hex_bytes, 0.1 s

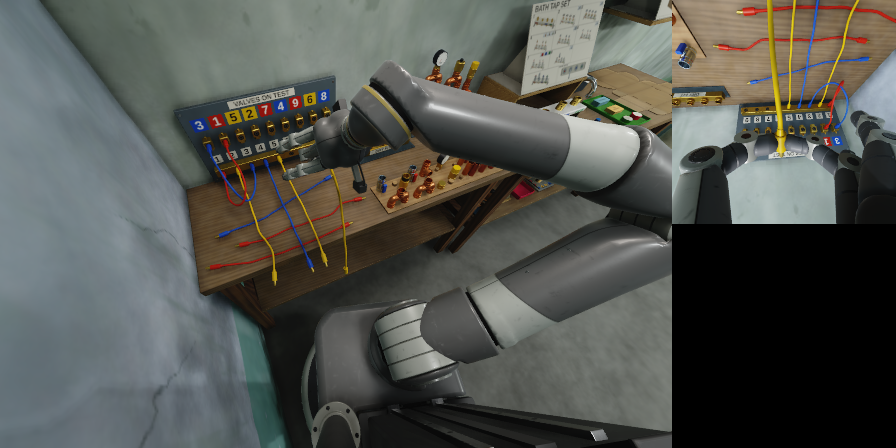R -29 377 452, -36 74 57, -90 -12 -41, 6, tips 0 -19 157, 30 95 176, 0 10 161, -30 94 176. Base. Camera 692, 0 83 56, 100 0 0

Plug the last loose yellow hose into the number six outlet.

8B27DA8F7800809805FFF800800800800800800800800800800800800800800800
